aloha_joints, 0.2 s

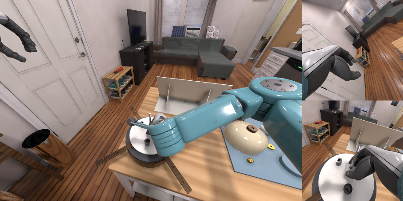R joints 102 17 -101 128 44 -97 150, 443 4 167, 21 39 -90, 88 -48 0, 24, tips 14 27 125, 22 66 126, 3 66 125. L joints 130 75 -77 109 78 -82 36, 507 388 463, 34 1 -94, -94 -5 -34, 33, tips 15 -23 124, 21 -71 125, 4 -71 125. Torso joints 257. Base. Head 0 39. Camera 174 1 543, 78 0 -63, 0 -100 0
[2.271, 1.308, -1.335, 1.901, 1.356, -1.430, 0.632, 0.34, 0.015, -0.023, 0.124, 0.021, -0.071, 0.125, 0.004, -0.071, 0.125, 1.781, 0.290, -1.756, 2.233, 0.775, -1.690, 2.621, 0.24, 0.014, 0.027, 0.125, 0.022, 0.066, 0.126, 0.003, 0.066, 0.125, 0.257, 0.000, 0.000, 0.000, 0.001, 0.681]

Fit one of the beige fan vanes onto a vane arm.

[2.276, 1.306, -1.333, 1.897, 1.358, -1.435, 0.631, 0.34, 0.015, -0.022, 0.125, 0.021, -0.071, 0.125, 0.004, -0.071, 0.125, 1.829, 0.500, -1.797, 2.273, 0.735, -1.262, 2.201, 0.30, 0.014, 0.024, 0.125, 0.022, 0.070, 0.126, 0.003, 0.070, 0.125, 0.256, 0.000, 0.000, 0.000, -0.001, 0.682]
